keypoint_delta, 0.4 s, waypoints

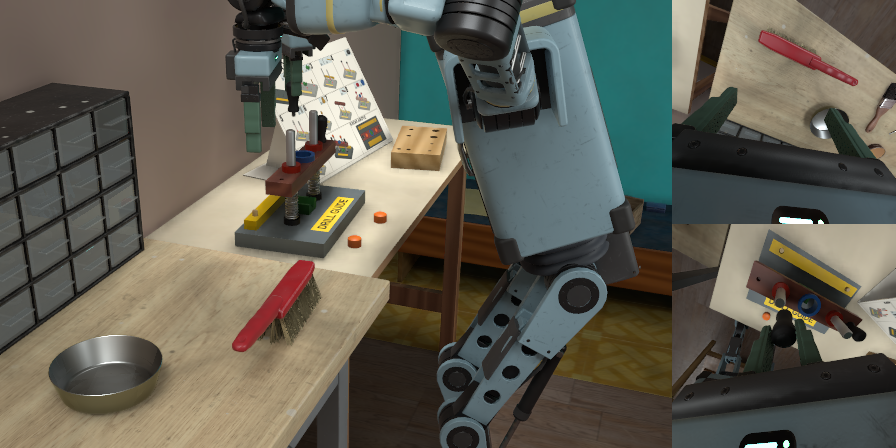R -86 455 1736, 0 100 0, -37 0 93, 28. L -107 381 1212, 0 100 0, -10 0 -100, 110. Base. Camera 786, 0 40 92, 100 0 0

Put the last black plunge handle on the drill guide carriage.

R481572446510500513486500482 L500501500500499500500499500 B500500500
